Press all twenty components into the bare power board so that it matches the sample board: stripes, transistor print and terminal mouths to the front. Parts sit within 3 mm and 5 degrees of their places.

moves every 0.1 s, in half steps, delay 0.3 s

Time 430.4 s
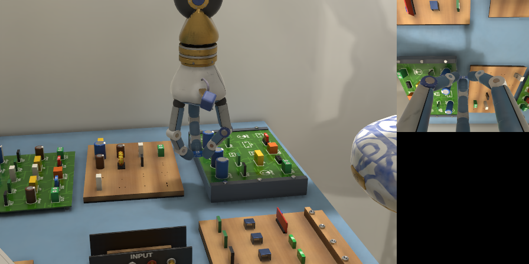C522 R497591452501600500406501535009t500484646i515510646m497502645e565480455

R448530488
R477518495
R493506499
R498502501t500506497i494492496m500500499
hold
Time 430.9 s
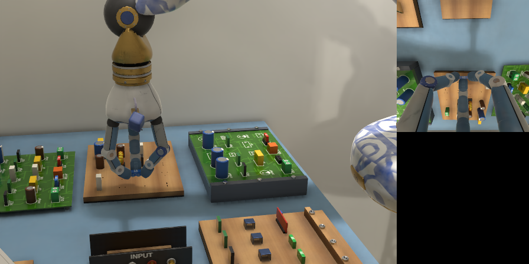C522 R475598447501600500407501536009t500484646i515510646m497502645e547497451

Rt500507497
Ri493492496
R500500500
hold
hold
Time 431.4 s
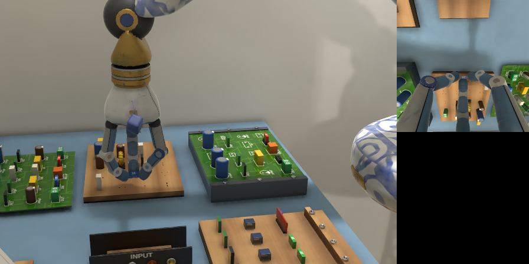C522 R474598447500600500407500536010t500484646i515510646m497502644e547498451

hold
R500516500
R500532500
R500538500
R500530500
R500516500
hold
